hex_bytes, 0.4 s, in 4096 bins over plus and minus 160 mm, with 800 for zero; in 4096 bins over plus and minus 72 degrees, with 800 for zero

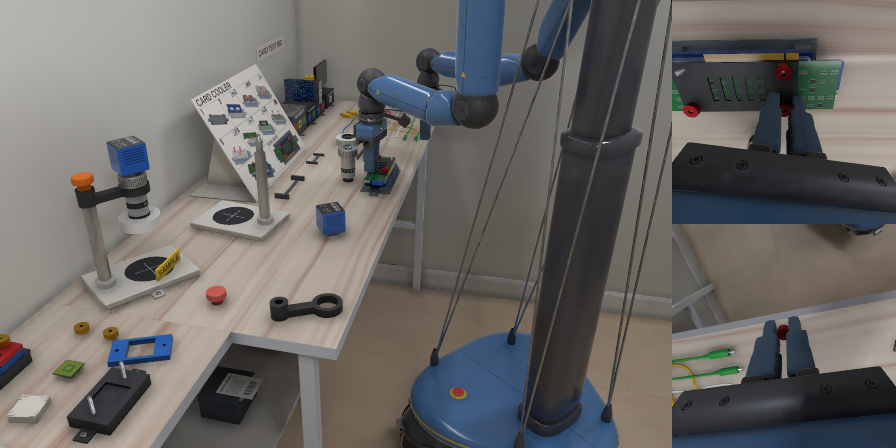R 263 589 1756, 0 100 0, -29 0 -96, 12. L 83 585 1490, 0 100 0, -46 0 -89, 13. Base. Camera 646, -1 45 89, 100 2 0

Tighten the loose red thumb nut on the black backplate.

800800800800800800FF88018067F88027FFD53FFF800800800
